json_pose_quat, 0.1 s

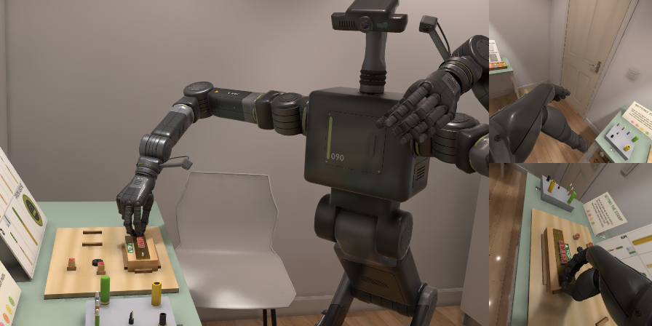R 388 -427 842, -1 0 -100, 96 29 -1, 17, tips 15 29 124, 24 61 126, 6 61 125, -10 43 55, -22 42 51. L 468 225 1211, 43 -60 -68, -86 -50 -10, 96, tips 15 12 123, 21 -106 124, 4 -106 125, -13 -107 122, -28 -104 102. Camera 1345 561 1320, -80 -56 -21, -59 81 7
{"right": {"position": [0.388, -0.427, 0.842], "rotation": [0.002, -0.597, -0.802, 0.003], "gripper": 0.017, "thumb": [0.015, 0.029, 0.124], "index": [0.024, 0.061, 0.126], "middle": [0.006, 0.061, 0.125], "ring": [-0.010, 0.043, 0.055], "little": [-0.022, 0.042, 0.051]}, "left": {"position": [0.468, 0.225, 1.211], "rotation": [0.159, 0.783, -0.475, 0.368], "gripper": 0.096, "thumb": [0.015, 0.012, 0.123], "index": [0.021, -0.106, 0.124], "middle": [0.004, -0.106, 0.125], "ring": [-0.013, -0.107, 0.122], "little": [-0.028, -0.104, 0.102]}}

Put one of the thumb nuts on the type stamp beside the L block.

{"right": {"rotation": [0.002, -0.712, -0.702, 0.003], "gripper": 0.002, "thumb": [0.017, 0.042, 0.120], "index": [0.023, 0.054, 0.123], "middle": [0.006, 0.052, 0.121], "ring": [-0.010, 0.043, 0.056], "little": [-0.021, 0.042, 0.051]}}
